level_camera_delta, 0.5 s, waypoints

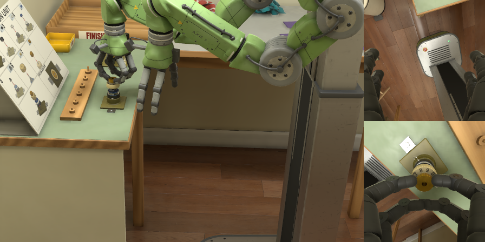R -178 724 1578, 0 100 0, -78 0 63, 17, tips 18 -16 131, 18 17 131, -18 5 126, -18 -6 127. L -47 648 1333, -4 100 8, 32 -7 95, 126, tips 18 74 147, 18 -74 147, -18 -74 147, -18 74 147. Base. Camera 795, 1 48 88, 100 -2 0

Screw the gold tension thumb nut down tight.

R503500502499511500486t500509494i500485493m500493495r500508495 L501500501500500500500 B500500500
